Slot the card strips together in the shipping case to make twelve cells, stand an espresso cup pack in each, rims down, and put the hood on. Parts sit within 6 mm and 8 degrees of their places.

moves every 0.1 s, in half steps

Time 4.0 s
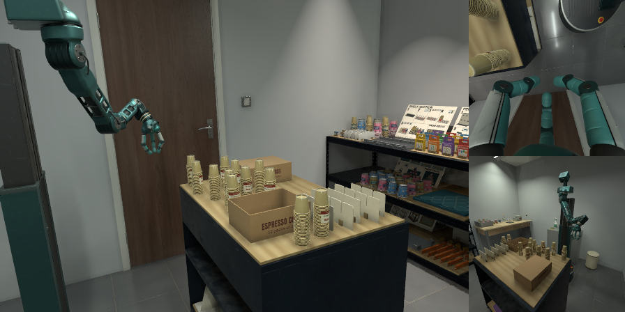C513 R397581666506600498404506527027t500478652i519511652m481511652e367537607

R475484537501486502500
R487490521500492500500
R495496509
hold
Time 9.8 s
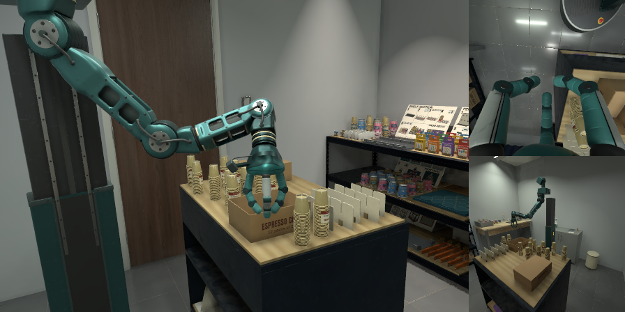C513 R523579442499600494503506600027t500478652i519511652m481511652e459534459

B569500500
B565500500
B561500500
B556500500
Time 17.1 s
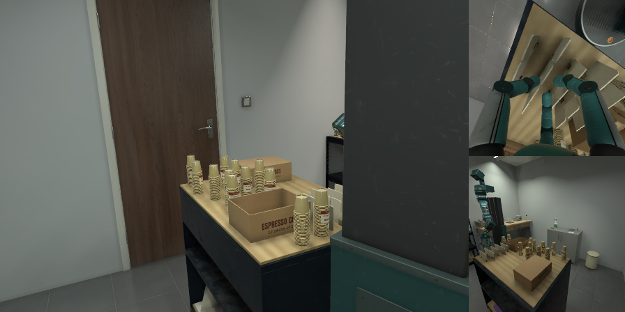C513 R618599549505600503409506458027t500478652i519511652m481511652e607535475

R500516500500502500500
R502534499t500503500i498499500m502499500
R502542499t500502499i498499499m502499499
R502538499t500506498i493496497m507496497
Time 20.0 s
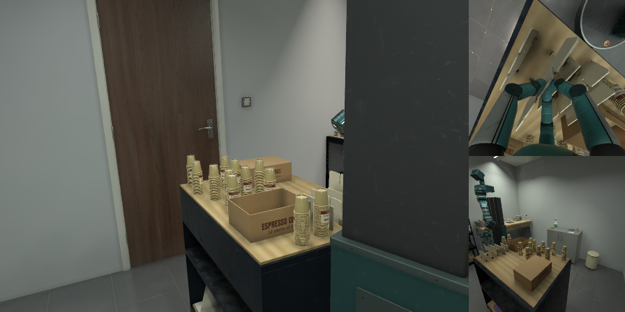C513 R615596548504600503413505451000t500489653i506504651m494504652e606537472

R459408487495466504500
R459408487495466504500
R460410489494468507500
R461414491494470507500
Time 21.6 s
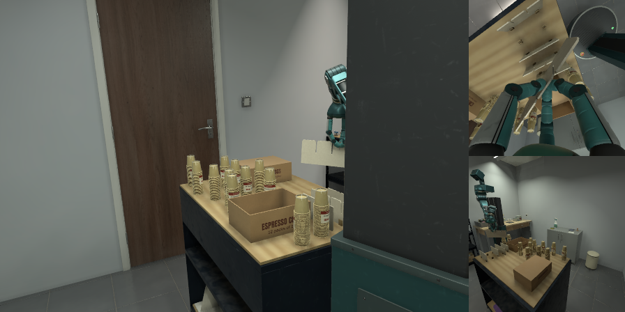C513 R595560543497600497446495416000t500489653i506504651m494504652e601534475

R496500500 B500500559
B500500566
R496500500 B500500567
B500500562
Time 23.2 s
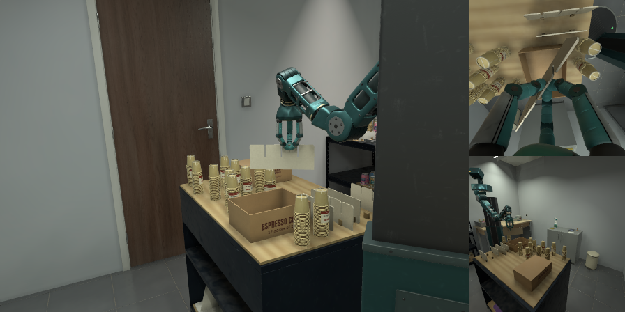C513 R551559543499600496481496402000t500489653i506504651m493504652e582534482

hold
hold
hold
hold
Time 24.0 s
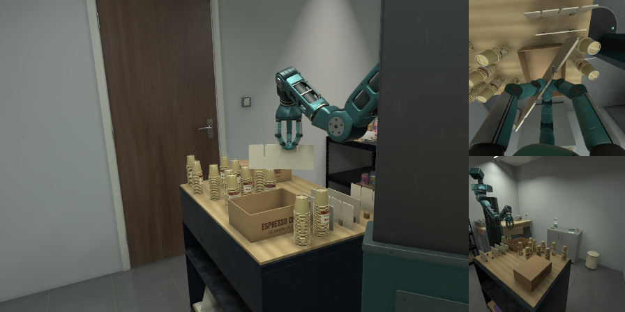C513 R550560543498600497484496401000t500489653i506504651m493504652e582535481

R483536481504470500500
R479536477504468500500i485491490m514491491
R477536473507466501500m514491491
R479538472507466501500m514491491
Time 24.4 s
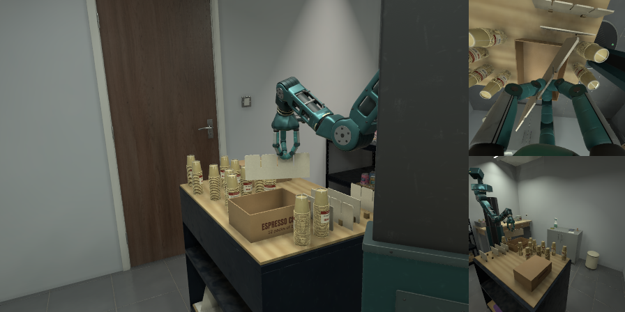C513 R546568539499600500507500400000t500489653i506504651m493504652e584540475

R481538476507466501500i485491490m514491490
R481538478505466502500i485491490m514491490
R481538478505466502500i485491490m514490490
R481536478505468502500i485491490m514491490
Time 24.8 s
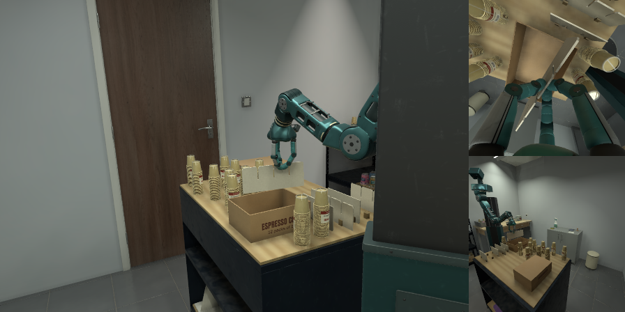C513 R542576534498600504531504405000t500489653i506504651m494504652e587545468

R486532482504478500500i485491490m514490490
R491524489503486501500i485491490m514490490
R496514495i485490490m514490490
R500506500i485490490m514490490
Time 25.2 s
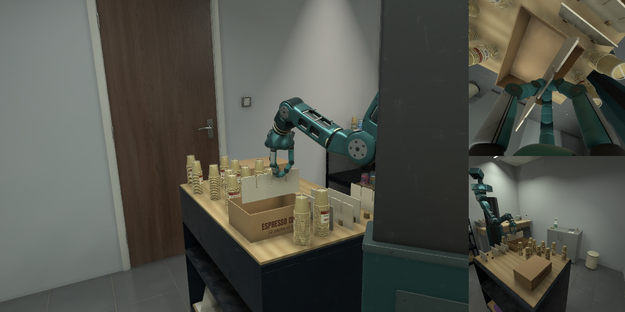C513 R540581531497600506542507409000t500489653i506504651m494504652e589547465

Ri485490490m514490490
Ri486490490m514490490
Ri486490490m514490491
Ri486490490m513490491
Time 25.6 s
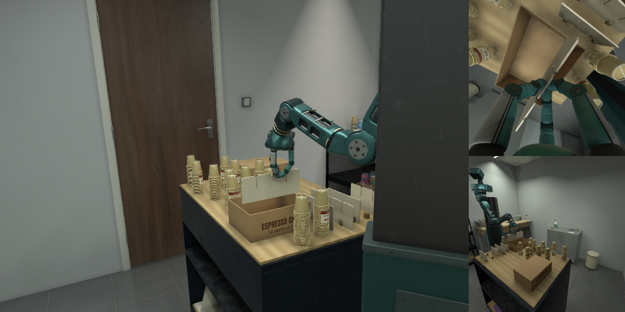C513 R540581531497600506542507409000t500489653i506504651m494504652e590547465

Ri486490490m513490490
Ri486490490m514490490
Ri486490490m514490490
Ri486490490m513490490
R500502500501500497500i486490490m513490490
R497510499504500494500i486490490m513490490
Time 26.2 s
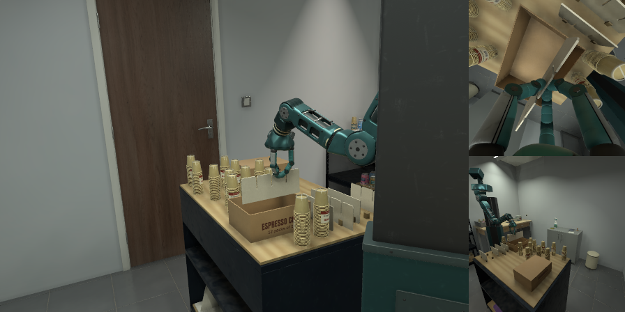C513 R540581531497600506542506409000t500489653i506504651m494504652e589547465

R497518499505500491500i486490490m513490490
R496520500506500493500i486490490m513490491
R496518500503502497500i486490490m513490491
R497516497i486490490m513490491
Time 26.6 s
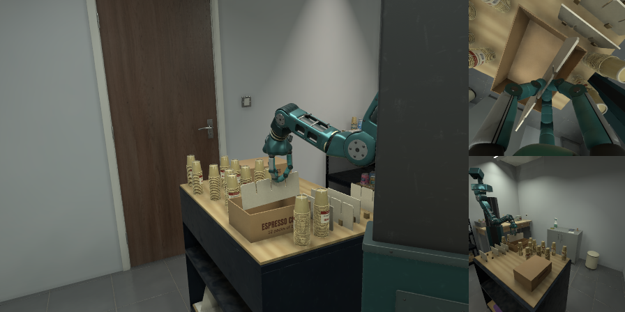C513 R539586531502600509541507409000t500489653i506504651m494504652e589547464

R499516498499500503500i486490490m513490490
R502520499i486490490m513490490
R503524503498500505500i486490490m513490490
R505532502498500505500i486490490m513490491
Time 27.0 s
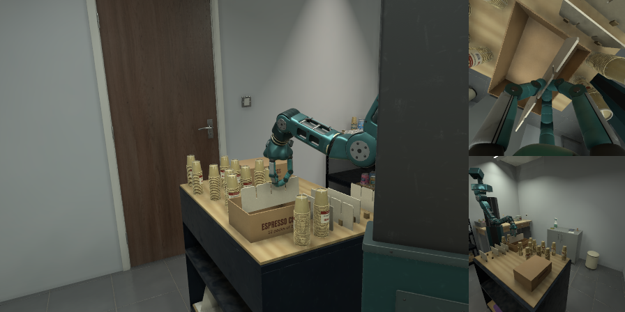C513 R539590532499600508541507409000t500489653i506504651m494504652e590547463

R508542503498500505500i486490490m513490491
R505550502498500505500i486490490m513490491
R503556501i486490490m513490490
R502558499i486490490m513490490
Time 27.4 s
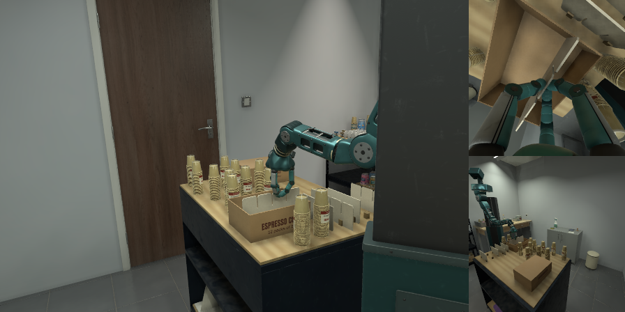C513 R540601532497600506541507409000t500489653i506504651m494504652e592548462

R502554499i486490490m513490490
R500540500i486490490m513490491
R500524500i486490490m513490491
R500516500i486490490m513490491
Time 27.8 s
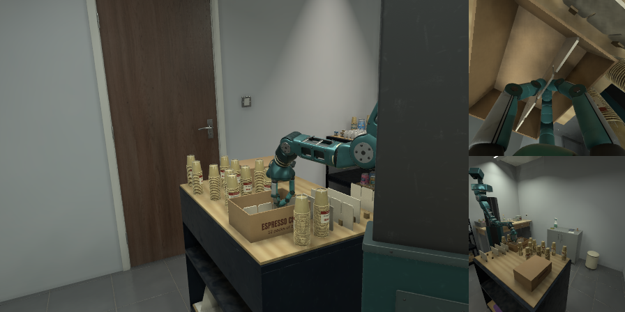C513 R540608532497600507541507409000t500489653i506504651m494504652e592549462

R500512500i486490490m513490491
R500508500i486490490m513490491
Ri486490490m513490491
Ri486490490m513490490
Ri486490490m513490490
Ri486490490m513490491
Ri486490490m513490491
Ri486490490m513490491
Ri486490490m513490491
Rt500512494i489492493m510492493
Rt500504498i496497498m503497498
Rt500499500i501500500m499500500
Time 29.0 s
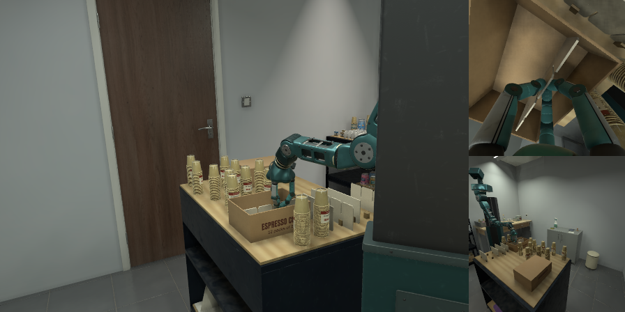C513 R540610532497600507541507409001t500489653i506504652m493504652e592549462

Rt500499500i501501500m499501500
Rt500499500i502501500m498501500
Rt500498500i502501500m498501500
Rt500496499i504503500m495503500
Ri505503500
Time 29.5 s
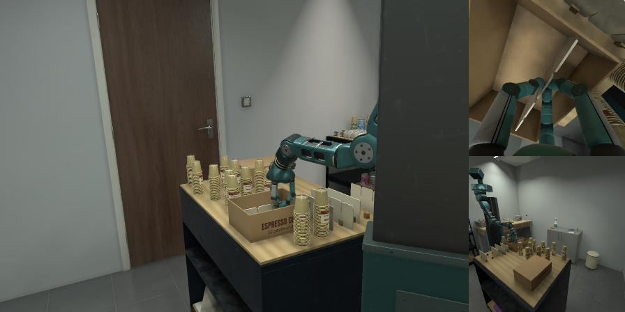C513 R540610532497600507541507409008t500485653i509505652m490506652e592549462

Rt500499499
Ri502501501
Rt500501500
hold
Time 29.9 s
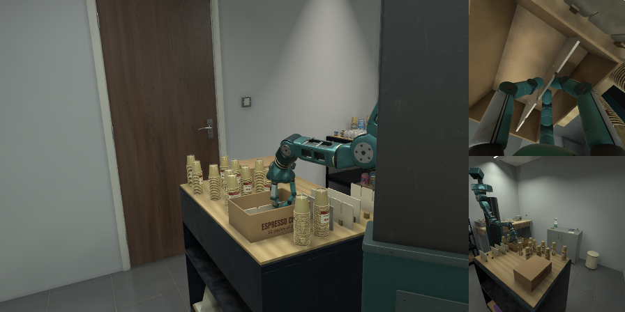C513 R540610532497600507541507409014t500484652i513508652m487507652e592549462

R502500499
hold
hold
hold
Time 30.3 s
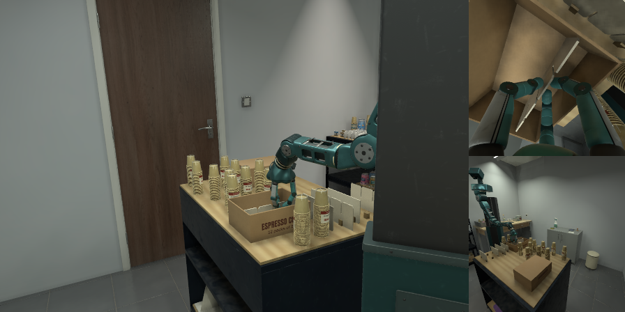C513 R540610532497600507541507409014t500484653i513507653m487508652e592549462

hold
hold
hold
hold
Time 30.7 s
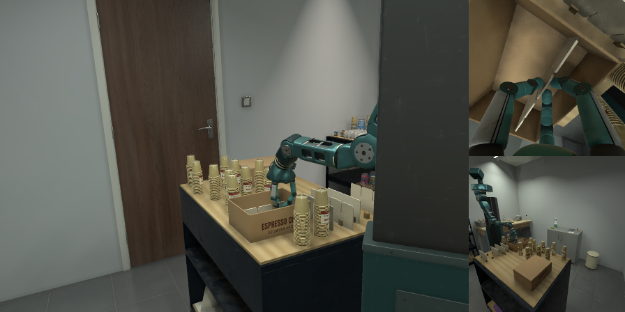C513 R540610532497600507541507409014t500484653i513507653m487508652e592549462

hold
hold
hold
hold
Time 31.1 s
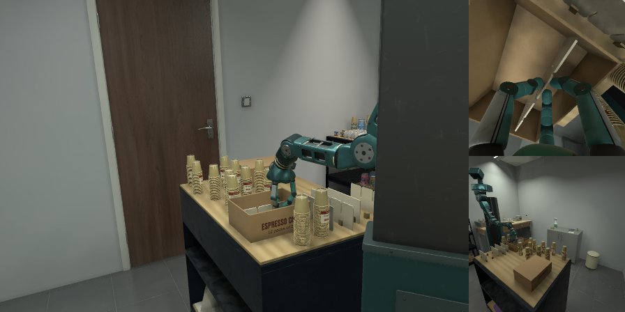C513 R540610532497600507541507409014t500484653i513507653m487508652e592549462

R499500498
hold
R501500497
hold
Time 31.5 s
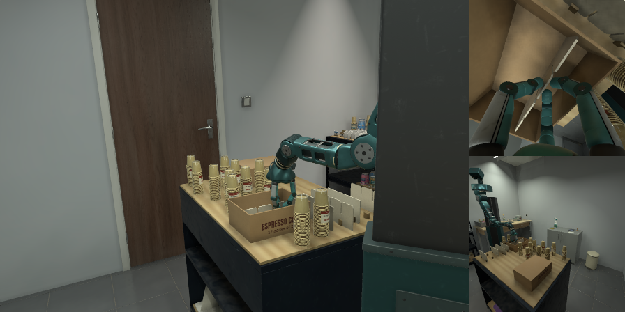C513 R540610531497600507541507409014t500484653i513507653m487508652e592549461

hold
hold
hold
hold
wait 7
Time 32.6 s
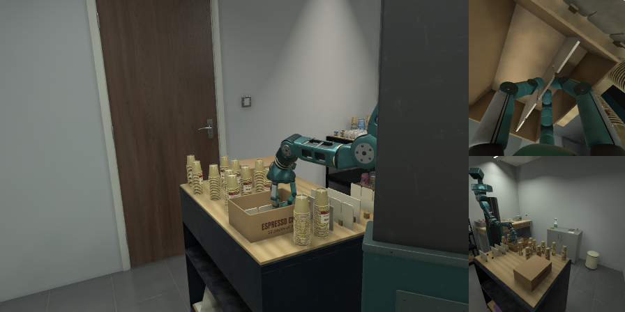C513 R540610531497600507541507409014t500484653i513507653m487508652e592549461

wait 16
R499500503
hold
hold
hold
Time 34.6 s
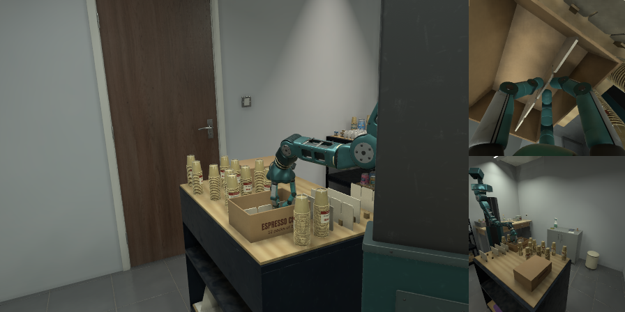C513 R540610532497600507541507409014t500484653i513507653m487508652e592549462

hold
hold
hold
hold
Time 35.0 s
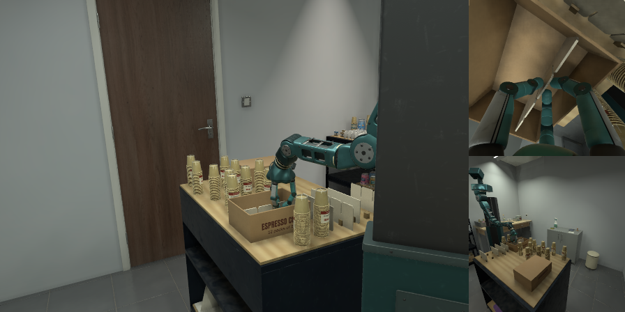C513 R540610532497600507541507409014t500484653i513507653m487508652e592549462

hold
hold
hold
hold
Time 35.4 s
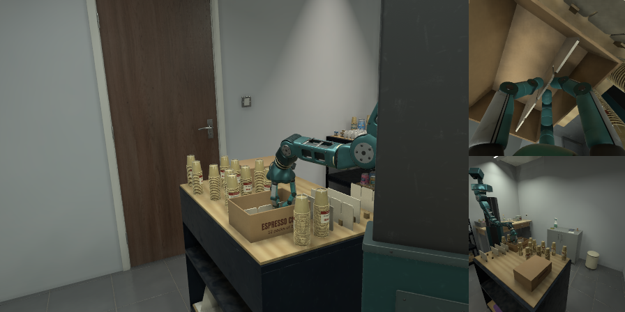C513 R540610532497600507541507409014t500484653i513507653m487508652e592549462

hold
hold
hold
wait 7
R500498500
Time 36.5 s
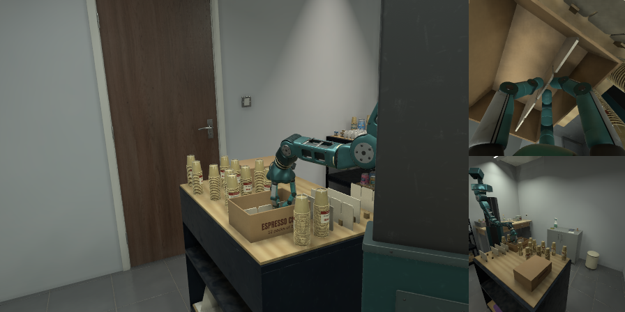C513 R540610532497600507541507409014t500484653i513507653m487508652e592549462

R501494502
R500490500
R500486500
R500488500
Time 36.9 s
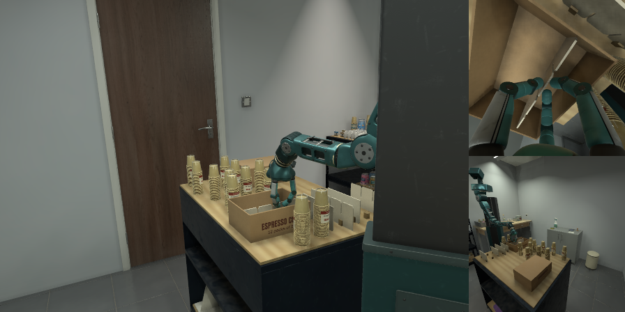C513 R540608532497600507541507409014t500484653i513507653m487508652e592549462

R500492500
hold
hold
R500500500
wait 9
R500498500
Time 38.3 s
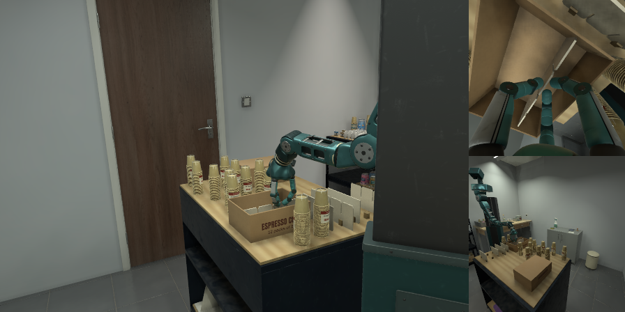C513 R540607532497600507541507409014t500484653i513507653m487508652e592549462

R500496500
R500492500
R500490500t500498500i503502500m497501500
R500488500t500493500i506504500m494504500
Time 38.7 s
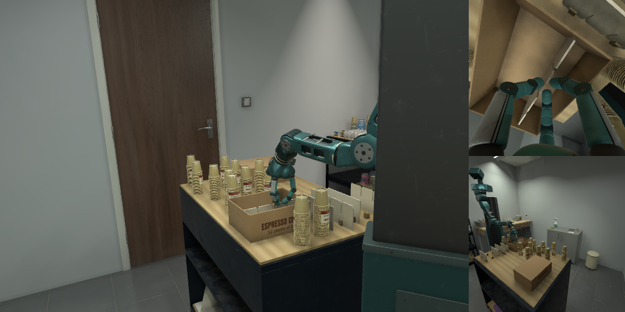C513 R540606532497600507541507409015t500484653i513508653m487508652e592549462

R500486500
R503478501500502500500
R508472503500506500500
R518476507500518500500
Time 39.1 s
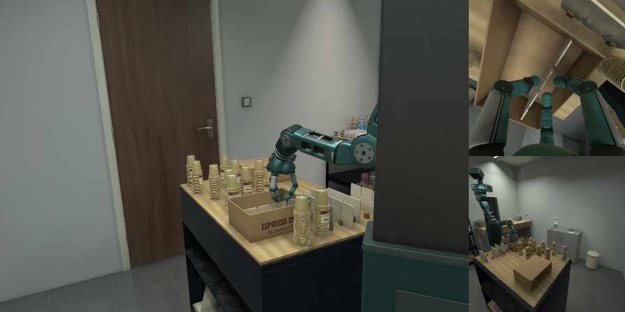C513 R541601532497600507540508409027t500478653i519511653m481511652e592549462

R529488511499530498500
R535494515499538498500
R536496517500540500500
R538496516500538500500
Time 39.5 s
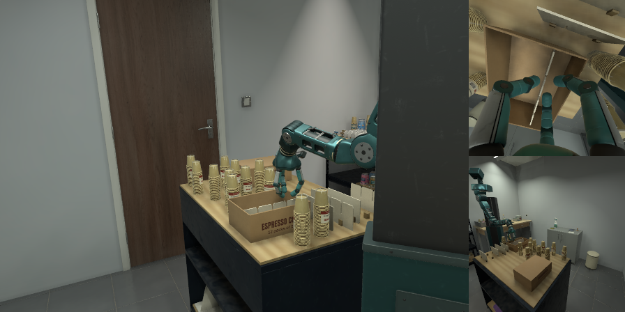C513 R547599535499600507516507402028t500477653i519511653m481511652e593549462

R538498516500538500500
R538496516500538500500
R538498516499538498500
R538498516499538498500
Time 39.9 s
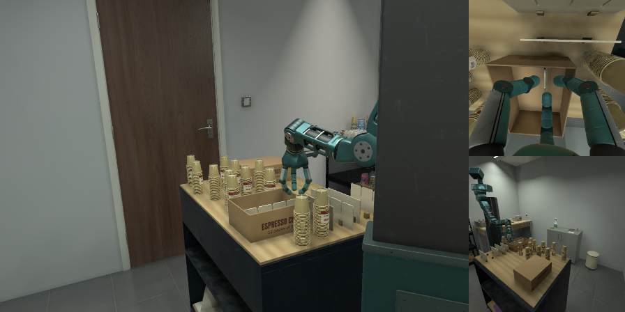C513 R554599538500600507492507401028t500477653i519511653m481511652e593548464

R537496514500538500500
R538496516500538500500
R538496516499538498500
R537498514499540498500
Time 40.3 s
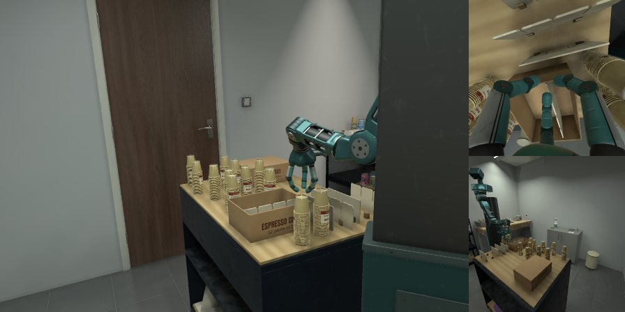C513 R563598541502600506462507408028t500477653i519511653m481511652e593547467

R537498514500540500500
R538498516500538500500
R538496516499538498500
R538496516499538498500
